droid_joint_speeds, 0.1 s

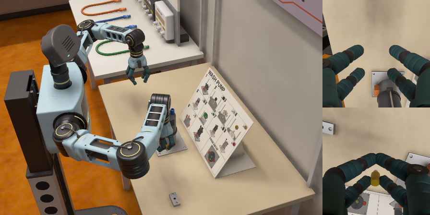R joints 101 45 -96 117 -82 89 137, 406 -139 157, 0 -2 -100, -41 91 -2, 0, tips 19 -5 129, 19 5 129, -19 11 131, -19 -14 130. L joints 112 80 -97 129 -77 99 60, 356 288 205, 0 0 -100, 99 17 0, 32, tips 19 24 131, 19 -24 131, -19 -25 131, -19 25 131. Torso joints 705. Base. Camera 276 -1283 1277, 9 78 -62, 99 -15 -4

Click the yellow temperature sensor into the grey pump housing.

[0.11, -0.73, 0.20, -0.45, 0.23, 0.14, 0.30, 1.00, 0.000, 0.000, 0.000, 0.000, 0.000, 0.000, 0.000, 0.000, 0.000, 0.000, 0.000, 0.000, 0.00, 0.00, 0.00, 0.00, 0.00, 0.00, 0.00, 0.71, 0.000, 0.000, 0.000, 0.000, 0.000, 0.000, 0.000, 0.000, 0.000, 0.000, 0.000, 0.000, 0.000, 0.000, 0.000, 0.00]
